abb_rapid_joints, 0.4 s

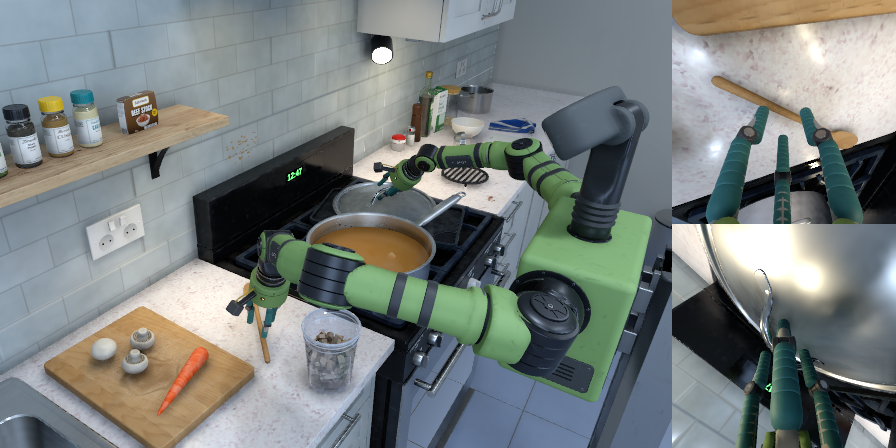R joints 97 56 -118 58 -98 33 -57, 681 -534 1008, 66 -23 -72, -67 24 -70, 44. L joints 101 23 -123 70 103 -56 -27, 628 150 956, 24 -5 -97, 92 33 21, 43. Torso joints 772. Camera 2 886 1722, 46 -76 -47, -85 -53 3
T_ROB_R: MoveAbsJ [97.5,55.7,-118.2,57.9,-97.8,33.2,-56.6], vmax, fine, tool0;
T_ROB_R: g_MoveTo 44.4;
T_ROB_L: MoveAbsJ [101.4,23.3,-122.5,70.3,102.6,-55.5,-27.2], vmax, fine, tool0;
T_ROB_L: g_MoveTo 42.7;
Set_torso [772.2];

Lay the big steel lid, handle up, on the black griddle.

T_ROB_R: MoveAbsJ [100.3,58.2,-119.0,62.9,-100.9,35.1,-53.5], vmax, fine, tool0;
T_ROB_R: g_MoveTo 50.3;
T_ROB_L: MoveAbsJ [95.6,12.0,-119.2,45.1,113.8,-73.9,-16.2], vmax, fine, tool0;
T_ROB_L: g_MoveTo 45.7;
